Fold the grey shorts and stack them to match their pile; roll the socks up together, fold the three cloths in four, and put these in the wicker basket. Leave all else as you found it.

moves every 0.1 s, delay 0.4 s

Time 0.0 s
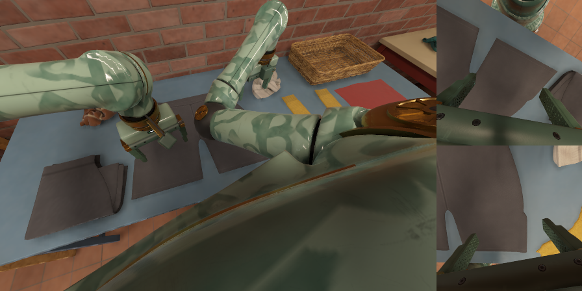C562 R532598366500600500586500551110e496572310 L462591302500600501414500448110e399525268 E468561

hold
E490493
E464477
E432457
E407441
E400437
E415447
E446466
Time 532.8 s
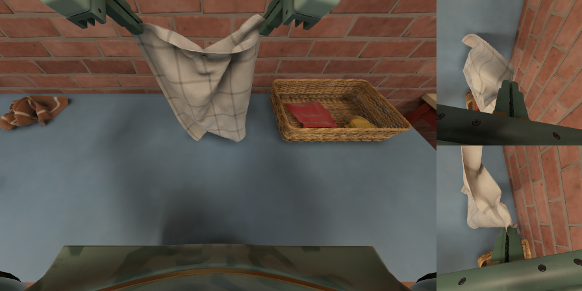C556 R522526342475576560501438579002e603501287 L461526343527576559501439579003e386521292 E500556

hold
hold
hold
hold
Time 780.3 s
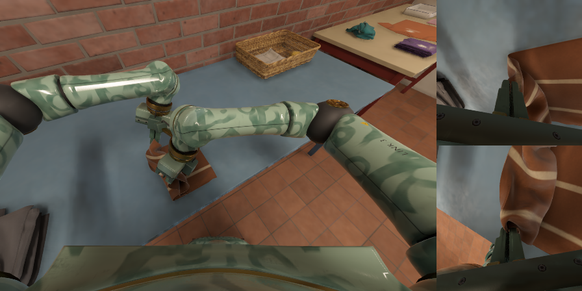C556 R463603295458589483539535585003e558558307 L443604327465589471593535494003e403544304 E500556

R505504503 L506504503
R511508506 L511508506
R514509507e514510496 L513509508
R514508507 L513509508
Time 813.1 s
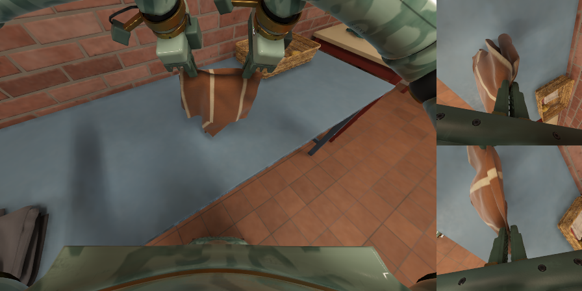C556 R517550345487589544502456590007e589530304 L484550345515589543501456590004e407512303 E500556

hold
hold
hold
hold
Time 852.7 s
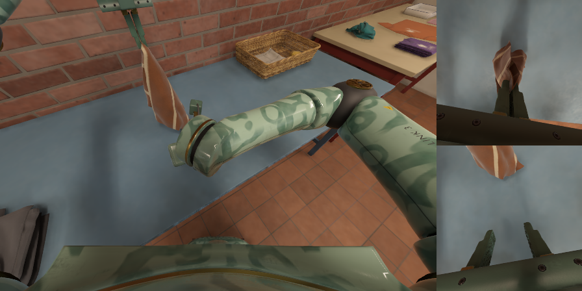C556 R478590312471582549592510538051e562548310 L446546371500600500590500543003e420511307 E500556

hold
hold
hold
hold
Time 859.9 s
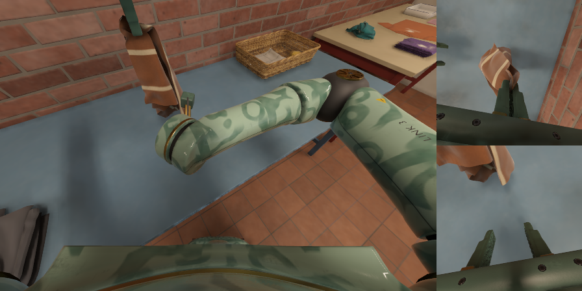C556 R475586322483574565597502524051e553543310 L453531355487597522454474585003e412485289 E500556

R494493521506504501500 L500499499502490498500e499502501
R495494522506504501500 L500499499502490498500
R495495523506504501500 L500500500501490497500e498503502
R495494523506504501500 L501499500501490497500
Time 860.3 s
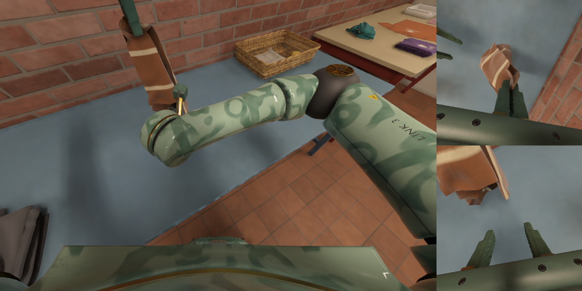C556 R473584331489567573599500515051e549542310 L453532355486597522441474576003e412486289 E500556

R496495521506503501500 L500499499502491498500
R498497513 L500499499501494499500
hold
hold
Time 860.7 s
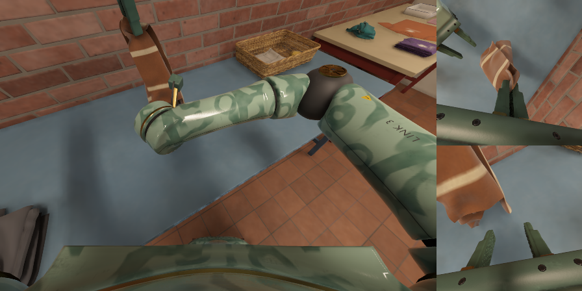C556 R471581341493561579600500509051e546542310 L453532355487597522429475566003e412486290 E500556

hold
hold
hold
R500500499500501500500
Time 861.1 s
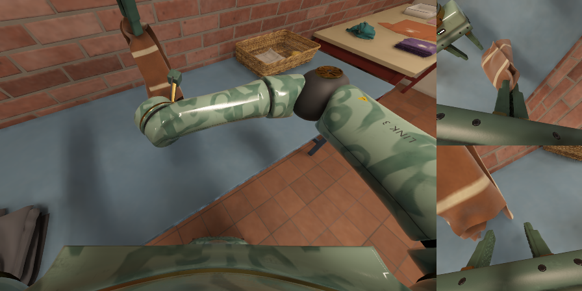C556 R470580346494558582600500507051e545542309 L453532355487597522424476560003e412486289 E500556

hold
hold
hold
hold
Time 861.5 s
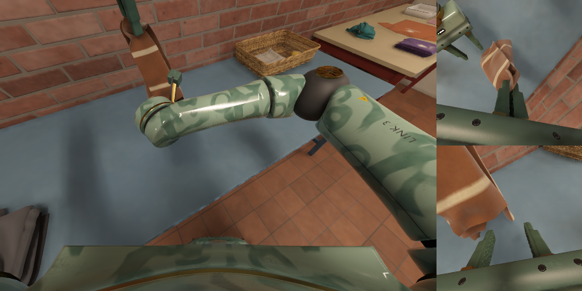C556 R470580345494558582600500507051e545542309 L453532355487597522424476561003e412486289 E500556

hold
hold
hold
hold
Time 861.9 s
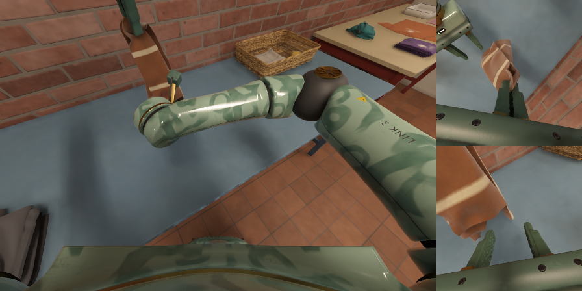C556 R470580345495558582600500506051e544542309 L453532355487597522424476561003e412486289 E500556

hold
R500503506507501501496
R500508512513503501493
R499509513515503501500
R499506513514503501500
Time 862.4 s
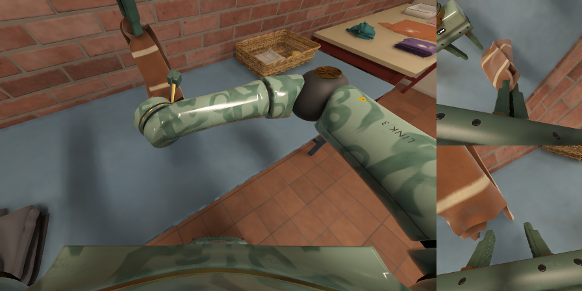C556 R470580345495558582600500506051e544542309 L453532355487597522424476561003e412486289 E500556

R500506512509502500500
R500507513
R500507513
R500506513
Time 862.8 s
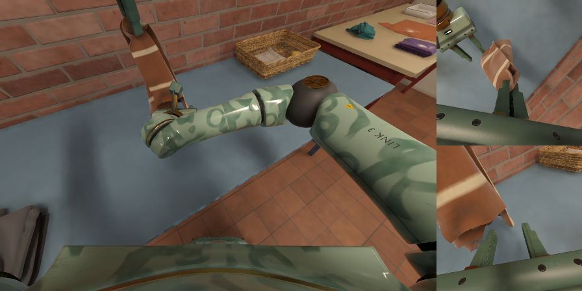C556 R470584350498542591600500503044e542546308 L453532355487597522424476561003e412486289 E500556

R500504513e499496500
R499503513e498495500
R499501508
hold
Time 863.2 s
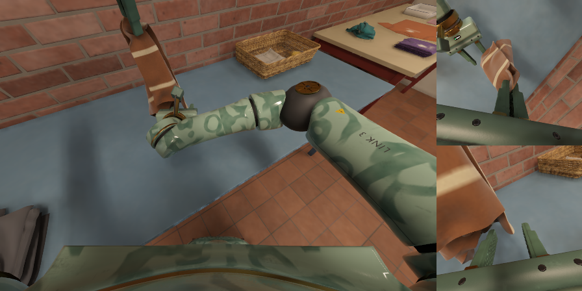C556 R470587357499537593600500501044e541548308 L453532355487597522424476561003e412486289 E500556

hold
hold
hold
R502500503500500501495
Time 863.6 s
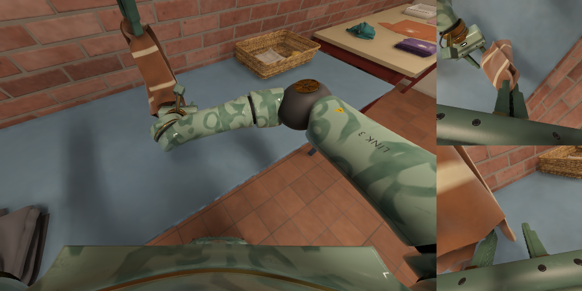C556 R470588361499538593600500501044e540547308 L453532355487597522424476561003e412486289 E500556

R503501507500500501490
R503502508500500500500
R502502507
R501501504
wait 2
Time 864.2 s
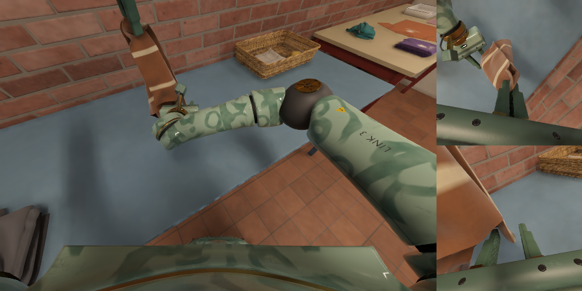C556 R471588362499538593600500501034e541547308 L453532355487597522424476561003e412486289 E500556

hold
hold
hold
R500499500500500500489
hold
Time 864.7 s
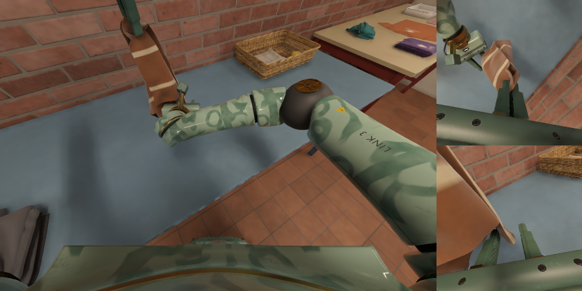C556 R471589365499538593600500501034e541547308 L453532355487597522424476561003e412486289 E500556

R500499499
R500499499500500500490
hold
R501499499500500500497
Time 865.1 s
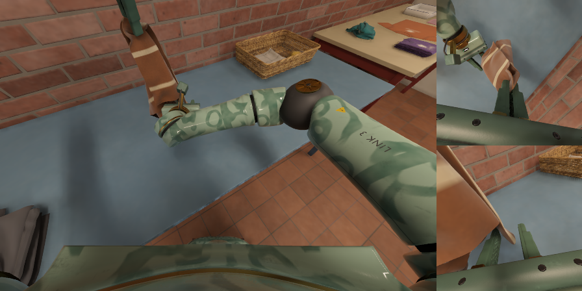C556 R471589365499538593600500501023e541547308 L453532355487597522424476561003e412486289 E500556

hold
hold
R500500500
R500500500500500500495
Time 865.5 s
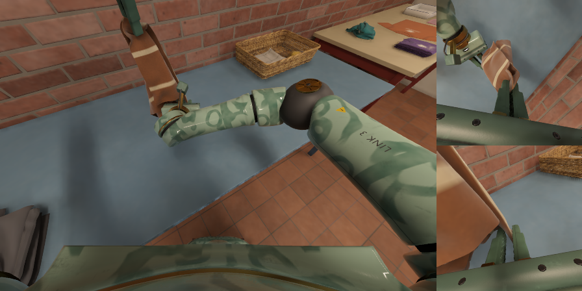C556 R471589365499538593600500501013e541547308 L453532355487597522424476561003e412486289 E500556

R500500499500500500495
R500499499
hold
hold
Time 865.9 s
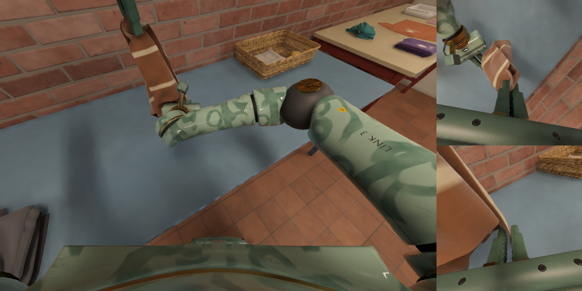C556 R471589365499538593600500501009e541547308 L453532355487597522424476561003e412486289 E500556

hold
hold
hold
hold
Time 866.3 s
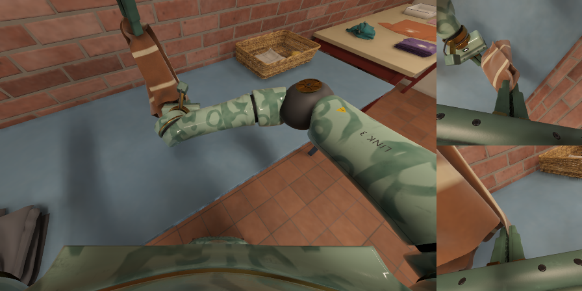C556 R471589364499538593600500501003e541547308 L453532355487597522424476561003e412486289 E500556

hold
hold
hold
hold
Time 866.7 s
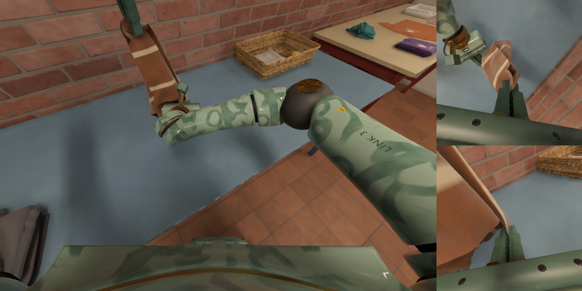C556 R471589364499538593600500501003e541547308 L453532355487597522424476561003e412486289 E500556

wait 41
R505498494498499500500 L502501500499506501500
R510496488496498500500 L503502502498513502500
R513495486496498499500e516492505 L504502503498515503500
R512496486495498499500 L504502503498515503500
R511495486495498500500 L504502503497515502500
R511494486495499500500 L503502503497515502500
R511494486495499499500 L504503502497515502500
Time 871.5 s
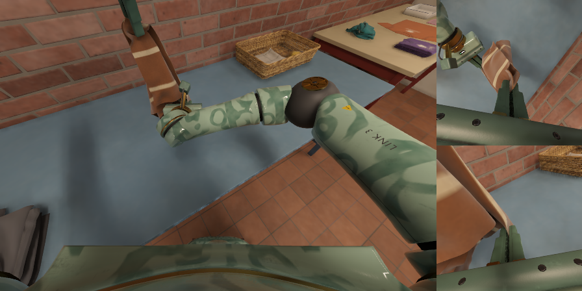C556 R473588362497540591600500503003e544546309 L454532355487597522431476568003e412487291 E500556

R510494485495498499500 L504503503497515502500
R510493485495498500500 L503503503498515503500
R510493486495498500500 L503504503498515503500
R509493486495498499500e511490501 L503504503497515502500
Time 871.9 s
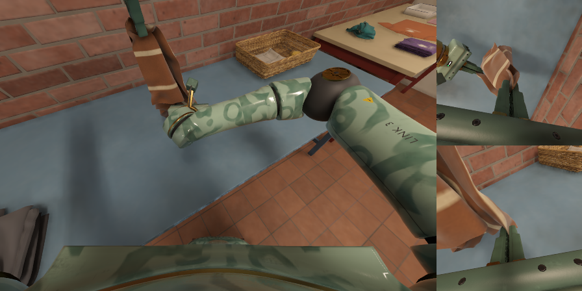C556 R478586356495547588600500506003e551543310 L455533357488597520449476583003e413490293 E500556

R509493486495498499500e510489500 L503504503497515502500
R508493485493498499500 L504503503497515502500
R508492484492496498500 L504503503497515501500
R508492484491495498500 L504505504497515500500
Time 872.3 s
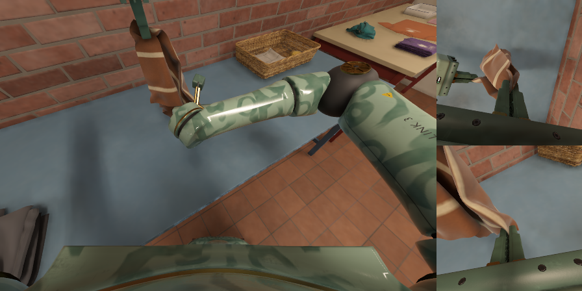C556 R482583349492553584600500509003e557540311 L457535358489598519470478593003e414493296 E500556

R508491485491495498500 L503505504497515500500
R508490485491495498500 L503505504497515501500
R507490484492495498500 L503504504497515500500
R507489484492496498500 L503505503497515500500
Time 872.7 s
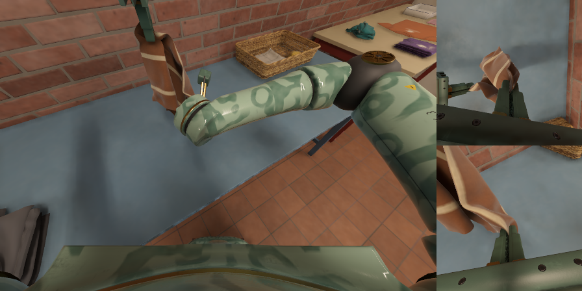C556 R486580343490562578599500513003e562536311 L458537360490598516492483598003e415497299 E500556

R507489484491495497500 L503505503497515500500
R507489485491495497500 L503505503497515501500
R507489486491495498500 L503506504497516501500
R506488487491495498500 L503506504497516501500
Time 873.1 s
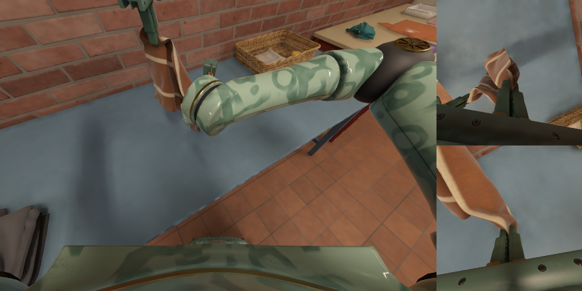C556 R489576336486571569598499521003e568532310 L459539362493599513514488598003e417501302 E500556

R505488486491495497500 L503506503497515500500
R505487487492496496500 L503506503498514498500
R506487487492496494500 L503507503499514496500
R505487487492495492500 L503507503500514495500
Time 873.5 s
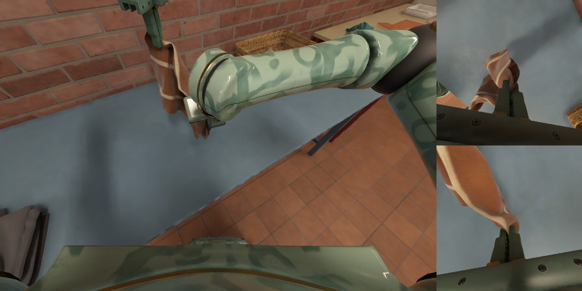C556 R492571329483581556596500529003e573526309 L461542364495599509540493591003e420505305 E500556

R504487488492495492500 L503508503500514495500
R504486488493495492500 L503508502499514495500
R504486488493495492500 L504509502499514496500
R504485488492495492500 L504509502499514496500
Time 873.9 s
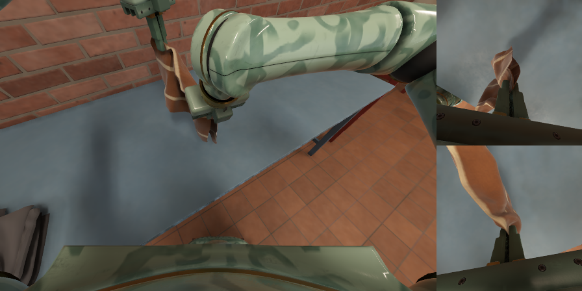C556 R495566324486589544593497536003e574519308 L462546366500600507558494581003e420510306 E500556

R503485489492496492500 L504509503500514495500
R502485489493496492500 L503510503500514495500
R502486490493496493500 L502509502499513496500
R502491494495497496500 L502505500499508497500
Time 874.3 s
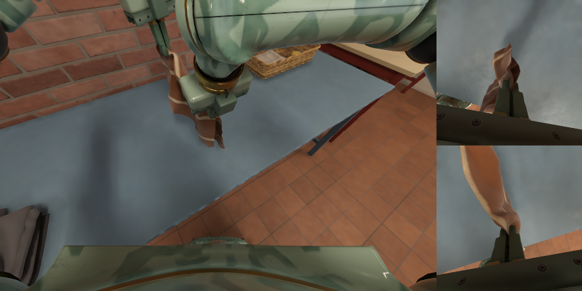C556 R496561319493594534590491543003e572513306 L464549367507600505572492569003e419514308 E500556

R501496498
hold
hold
hold
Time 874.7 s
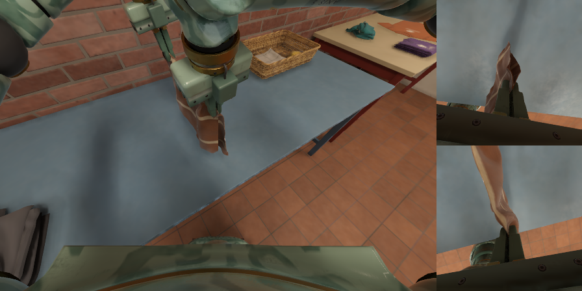C556 R497555314502597523586487549003e569505304 L465553368514599502584487553003e420519309 E500556

hold
hold
hold
hold
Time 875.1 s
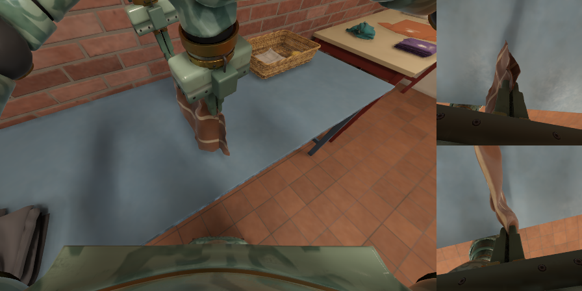C556 R497554314502598521585487551003e568505304 L465554368515599501585486551003e419520309 E500556

hold
hold
hold
hold
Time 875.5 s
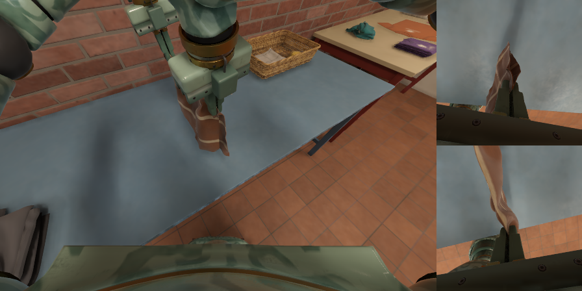C556 R497554314502598521585487551003e568505304 L465554368515599501585486551003e419520309 E500556

R502500497 L499499502
R503500495 L497499504
R503499496
R501499498
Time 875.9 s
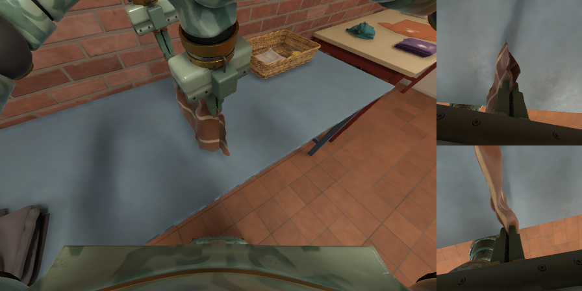C556 R497554314502598521585487551003e568505304 L465554368515599501585486551003e419520309 E500556

hold
hold
hold
hold
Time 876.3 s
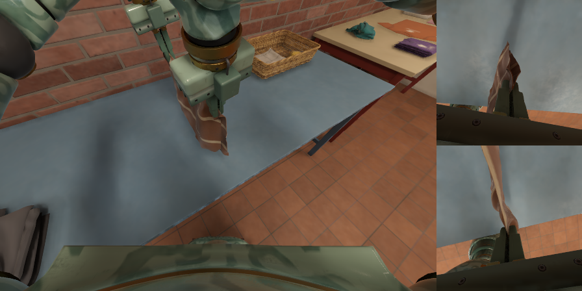C556 R498554313502598521585487551003e569504304 L464554370515599501585486551003e420520309 E500556

hold
R501499497e499503501 L499499501
R502499496 L498499503e502496499
Le502497500
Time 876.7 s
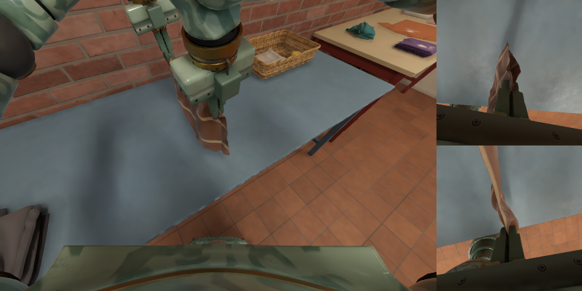C556 R498554313502598521585487551003e569504304 L465554370515599501585486551003e420520309 E500556

hold
R500500499500500499500
hold
hold
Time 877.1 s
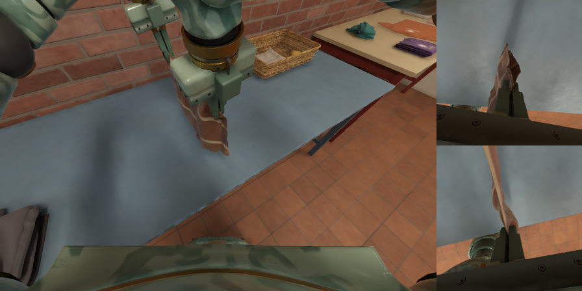C556 R499553312502598521585487551003e569505304 L464554370515599501585486551003e421519309 E500556

hold
hold
L500500500
hold
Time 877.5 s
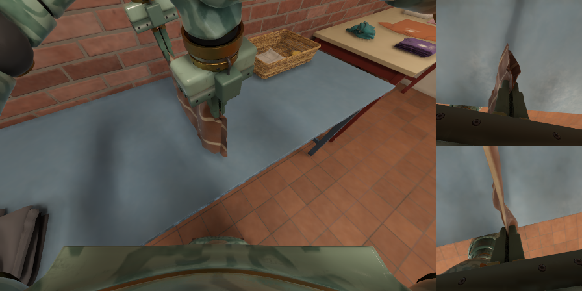C556 R499553312503598521585486551003e569504304 L464553370515599501585486551003e421519309 E500556

hold
hold
hold
R501500498 L499499501
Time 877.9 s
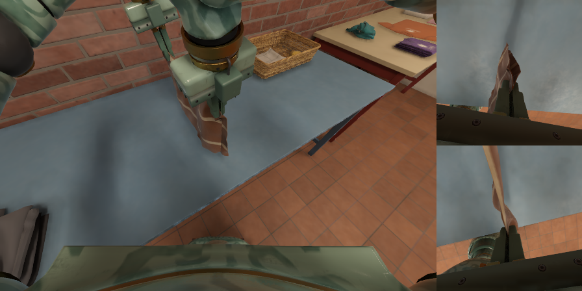C556 R499553312503598521585486551003e569504304 L464553370515599501585486551003e421519309 E500556

R501500497 L498499502
hold
hold
R500499499
hold
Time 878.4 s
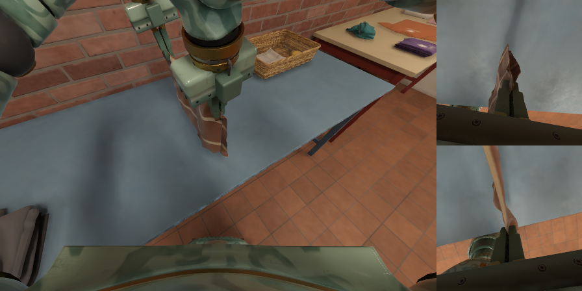C556 R499553312503598521585486551003e569504304 L464553371515599501585486551003e421519309 E500556

hold
hold
hold
L499499502
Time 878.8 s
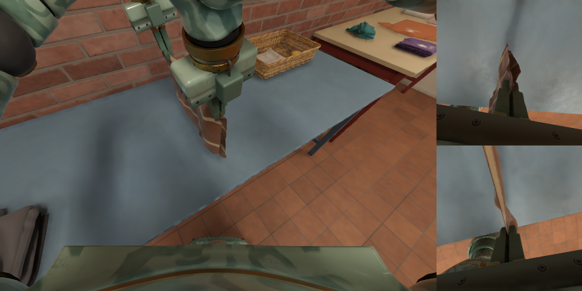C556 R499553311503598521585486551003e569504303 L464553371515599501585486551003e422519309 E500556

R501499498 L498499503
hold
hold
L499500500
hold
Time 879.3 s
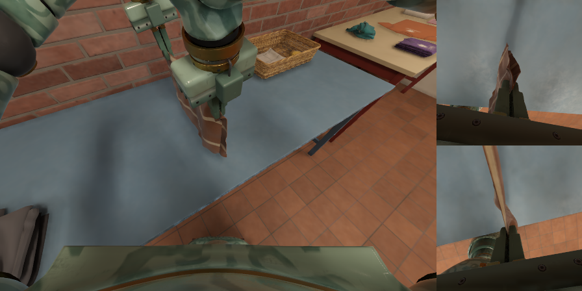C556 R499553311503598521585486551003e569504303 L463553371515599501585486551003e422519309 E500556

hold
hold
hold
hold
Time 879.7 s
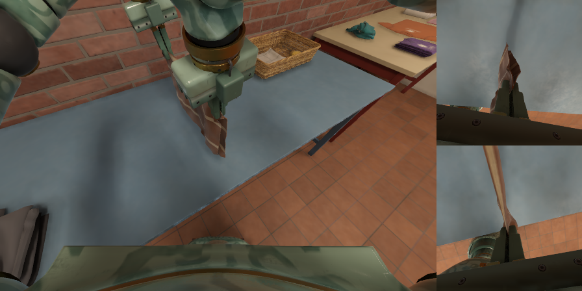C556 R499553311503598522585486551003e569504303 L463553372516599501585486551003e423519310 E500556

hold
hold
R509502504502500497500 L508501505503500497500
R517504510504500494500 L517503510505500494500
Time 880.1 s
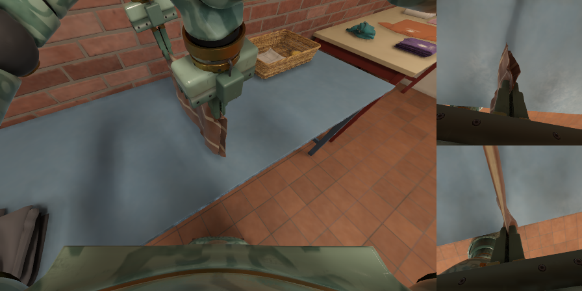C556 R499553311503598522585486551003e569504303 L463553372516599501585486551003e423519309 E500556

R521506512505500492500 L521506513505500492500
R521508512505500492500 L520508512505500492500
R520509511505500492500 L519509512506500492500
R519511510505500491500 L518510511506500492500
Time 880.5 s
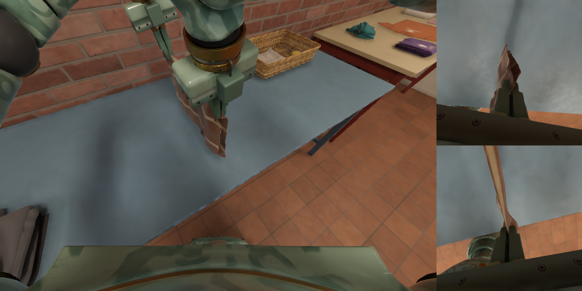C556 R500554312505597523585484550003e570504303 L465554373517598502585484550003e423520310 E500556

R520514511506500490500 L520513511506500491500
R521516512506499490500e501508503 L520517512506499490500
R519518510506500490500 L518518511507499490500
R514519507506500491500 L513518508507500490500e488518499
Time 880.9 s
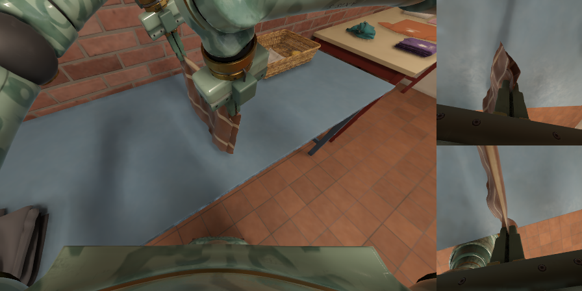C556 R509557317516594529582471549003e573503302 L473557378528596508582471549003e425524311 E500556

R505517502505500493500 L504516502505500492500
R497514496503500495500 L495513497503500495500
R490513492502500496500 L489512493502500496500
R486511490502500496500 L485511491502500497500
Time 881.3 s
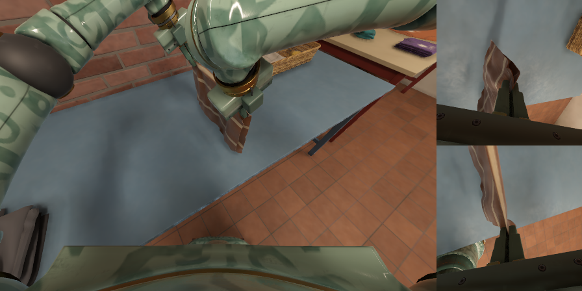C556 R517564322529588537577456546003e573505303 L482564383541590516577456546003e425531311 E500556

R484511489503500497500 L483511490502500497500
R483512489502500497500 L482512489502500497500
R483514488501500498500 L481514488
R482516487e475510502 L481515488500500499500
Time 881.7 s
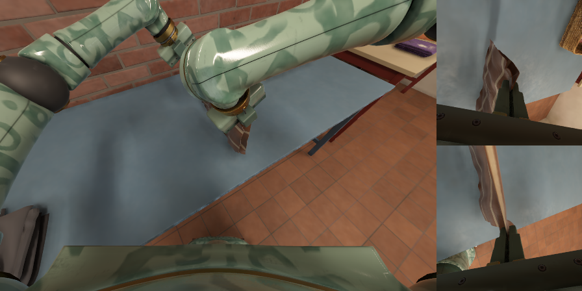C556 R517571322536584541573447543003e566507305 L481571382549585521573447543003e417538310 E500556

R481517487e476512502 L481517488
R481518487e477512501 L480518487
R481518487e476514500 L480518487
R482518487e477513499 L481517488
